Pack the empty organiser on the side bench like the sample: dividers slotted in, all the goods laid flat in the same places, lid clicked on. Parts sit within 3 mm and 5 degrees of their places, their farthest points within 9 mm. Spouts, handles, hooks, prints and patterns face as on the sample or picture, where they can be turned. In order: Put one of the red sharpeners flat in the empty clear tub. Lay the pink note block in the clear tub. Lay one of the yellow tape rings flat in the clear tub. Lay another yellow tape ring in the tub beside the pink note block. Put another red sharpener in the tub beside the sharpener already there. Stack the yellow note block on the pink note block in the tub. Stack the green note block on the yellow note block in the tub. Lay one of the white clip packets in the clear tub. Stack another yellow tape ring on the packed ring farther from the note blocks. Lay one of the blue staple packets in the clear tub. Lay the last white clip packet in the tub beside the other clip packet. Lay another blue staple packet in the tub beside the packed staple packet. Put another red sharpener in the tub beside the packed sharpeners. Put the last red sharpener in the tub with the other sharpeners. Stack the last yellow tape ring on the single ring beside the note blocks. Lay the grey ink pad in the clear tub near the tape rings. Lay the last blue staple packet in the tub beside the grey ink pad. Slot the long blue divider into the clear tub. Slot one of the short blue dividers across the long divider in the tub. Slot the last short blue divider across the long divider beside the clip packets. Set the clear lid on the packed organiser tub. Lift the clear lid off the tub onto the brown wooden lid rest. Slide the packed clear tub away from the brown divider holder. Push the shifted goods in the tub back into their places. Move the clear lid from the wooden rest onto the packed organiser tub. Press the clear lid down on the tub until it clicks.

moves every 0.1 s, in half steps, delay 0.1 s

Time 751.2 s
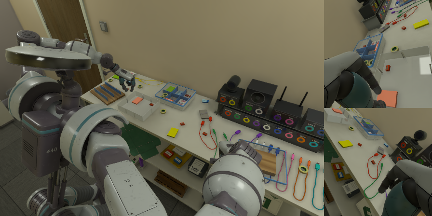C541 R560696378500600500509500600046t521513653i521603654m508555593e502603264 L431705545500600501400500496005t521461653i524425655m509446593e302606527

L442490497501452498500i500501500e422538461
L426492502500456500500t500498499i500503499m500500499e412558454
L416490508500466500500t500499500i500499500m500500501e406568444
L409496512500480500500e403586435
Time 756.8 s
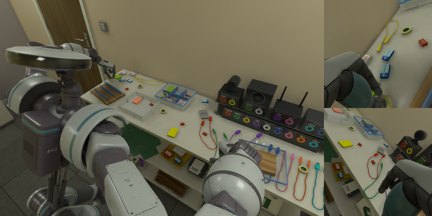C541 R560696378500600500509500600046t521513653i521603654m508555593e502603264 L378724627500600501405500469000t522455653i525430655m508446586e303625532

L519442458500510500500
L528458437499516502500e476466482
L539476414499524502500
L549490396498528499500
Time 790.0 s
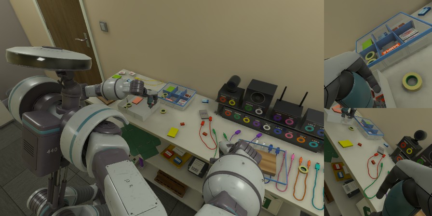C541 R560696378500600500509500600019t521531653i523586655m509555593e502603264 L474730526500600501451501413009t521463654i523421655m509446593e349696527

L488488484e494492505
L482498478e490500499
L483506480
L490506491
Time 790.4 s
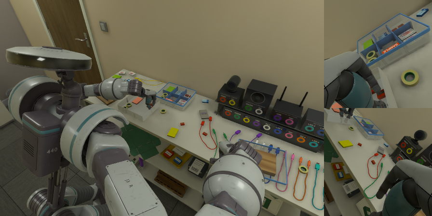C541 R560696378500600500509500600019t521531653i523586655m509555593e502603264 L471728522500600501451501413009t521463654i523421655m509446593e348695527

L497508495
L501506498
L500504500
L501502502
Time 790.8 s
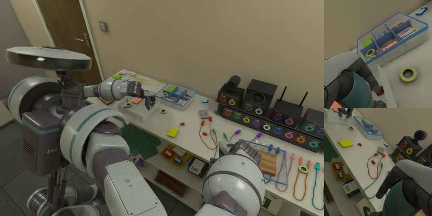C541 R560696378500600500509500600019t521531653i523586655m509555593e502603264 L470729521500600501451501413009t521463654i523421655m509446593e347695527

L503502505
L506502508
L507502511i500500501
L507502511
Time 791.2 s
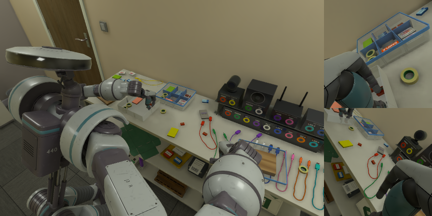C541 R560696378500600500509500600019t521531653i523586655m509555593e502603264 L471729523500600501451501413009t521463654i523421654m509446593e347695527

L507502512
L509504513
L507504511i499498500
L506504508
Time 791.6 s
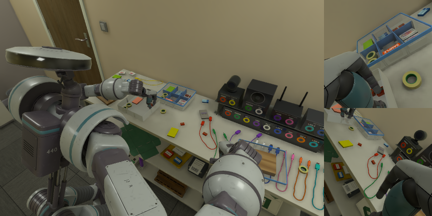C541 R560696378500600500509500600019t521531653i523586655m509555593e502603264 L473729525500600501451501413008t521463654i524423655m509446593e348695527

L504504507
hold
L501504502
Li499498500
hold
Li499497501
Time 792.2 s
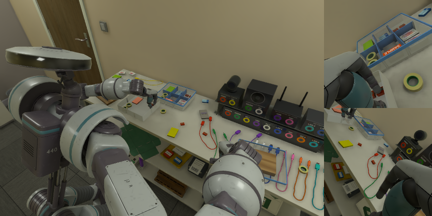C541 R560696378500600500509500600019t521531653i523586655m509555593e502603264 L473729526500600501451501413009t521463654i523422655m509446593e349695527

L500502500
L500496500
L500486500
L503464497500504500500e507480512
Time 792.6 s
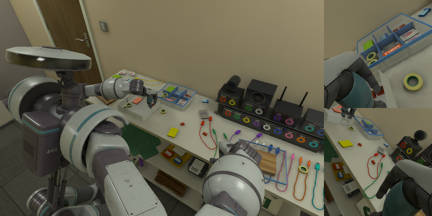C541 R560696378500600500509500600019t521531653i523586655m509555593e502603264 L473728526500600501451501413010t521463654i523420656m509446593e349695527

L508444488500510500500i500501499e512472516
L516442469500522500500t500503500i500498499e514474515
L526454449500536500500t500506499i499495499e517480512
L539472428500554500500t500506500e520486508
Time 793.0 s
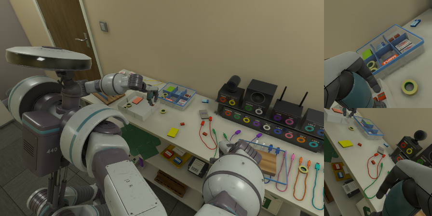C541 R560696378500600500509500600019t521531653i523586655m509555593e502603264 L476717521500600501441501419011t521464654i523419655m509446593e351690530

L550486411500568500500e525488506
L556496398498576499500i500499500e534492504
L558498392498578499500e543492503
L559500390498580499500e554492502
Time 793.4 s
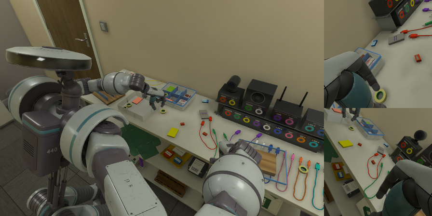C541 R560696378500600500509500600019t521531653i523586655m509555593e502603264 L487715502500600501409500458018t521469654i523415655m509446593e357688532

L559500390498582499500e563490500
L558504392498578499500e572492497
L556506398496572499500
L551516409496558499500
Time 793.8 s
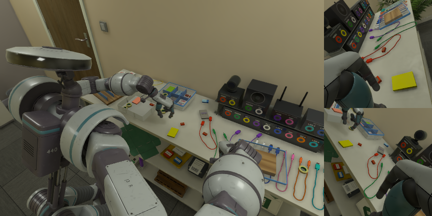C541 R560696378500600500509500600019t521531653i523586655m509555593e502603264 L499715479500600502401500515019t521469654i523415655m509446593e371685532

L543524423498542499500
L529526446498524499500
L518522468498510499500
L509514486498504499500
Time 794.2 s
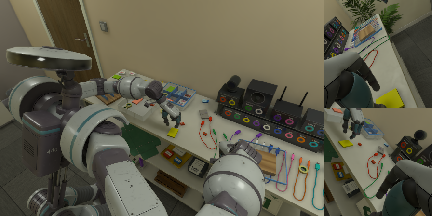C541 R560697378500600500509500600019t521531653i523586655m509555593e502603264 L507720465500600501409499541019t521469654i523415655m509446593e385687528

hold
L500500500
hold
L500502500
L500512500
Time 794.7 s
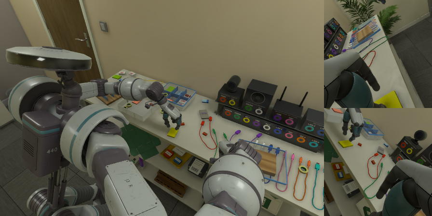C541 R560696378500600500509500600019t521531653i523586655m509555593e502603264 L508721463500600500409500542019t521469654i523415655m509446593e386688527

L499524502
L499534502
L499538502
L500532500
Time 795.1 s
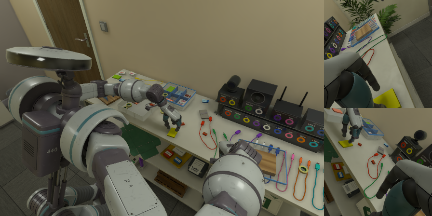C541 R560696378500600500509500600019t521531653i523586655m509555593e502603264 L508725464500600500409500542019t521469654i523415655m509446593e385690526

L501524498
L501516498
L500510500
hold
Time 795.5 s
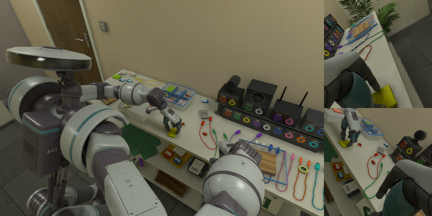C541 R560696378500600500509500600019t521531653i523586655m509555593e502603264 L508731463500600500409500542019t521469654i523415655m509446593e384693525

Lt501496499i500501500
Lt500493499i500504500
Lt500494500i501508500
Li500505500
Lt500501500i500505500
